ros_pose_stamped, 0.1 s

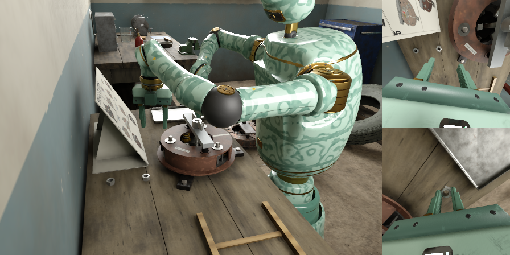R 355 -271 55, 2 0 -100, -40 -92 -1, 23. L 548 103 198, 0 0 -100, -98 18 0, 56. Base. Camera 530 916 582, -11 -89 -44, -99 11 2
right_pose: {position: {x: 0.3547, y: -0.2714, z: 0.0554}, orientation: {x: -0.979, y: 0.204, z: -0.007, w: 0.003}}
right_gripper: {position: 0.0231}
left_pose: {position: {x: 0.5476, y: 0.1035, z: 0.1978}, orientation: {x: 0.639, y: -0.769, z: -0.003, w: 0.000}}
left_gripper: {position: 0.0558}
base: {forward: 0.0000, left: 0.0000, turn_left: 0.000}

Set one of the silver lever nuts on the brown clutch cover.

right_pose: {position: {x: 0.3569, y: -0.2405, z: 0.0979}, orientation: {x: -0.990, y: 0.140, z: -0.007, w: 0.003}}
right_gripper: {position: 0.0000}
left_pose: {position: {x: 0.5477, y: 0.1038, z: 0.1977}, orientation: {x: 0.639, y: -0.769, z: -0.003, w: 0.001}}
base: {forward: 0.0000, left: -0.0001, turn_left: 0.000}
